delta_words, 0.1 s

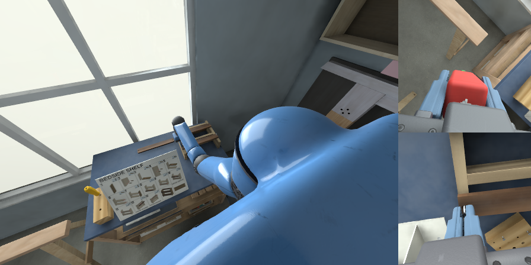R -122 777 578, 1 100 1, 89 -1 45, 6. L -774 595 -58, -30 93 19, 54 0 84, 46. Base. Head -43 48. Camera 1759, 0 75 66, 100 0 0

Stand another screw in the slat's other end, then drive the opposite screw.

R right 0 tipaway 0 close 2 L right 1 up 1 close 10 B500500500
